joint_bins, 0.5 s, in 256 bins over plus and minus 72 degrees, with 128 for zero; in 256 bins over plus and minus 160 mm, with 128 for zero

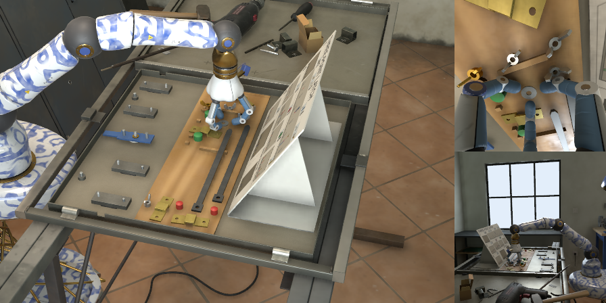R joints -6 43 21 58 -14 81 74, 611 167 909, 0 0 -100, 64 -76 0, 34, tips 0 -25 133, 22 13 132, -22 13 133. Torso joints 393. Base. Camera 1014 -1362 2024, -20 77 -61, 97 26 1

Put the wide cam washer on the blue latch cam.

128 128 129 128 127 128 129 44 128 133 128 125 126 128 131 126 128 128 128 128 128
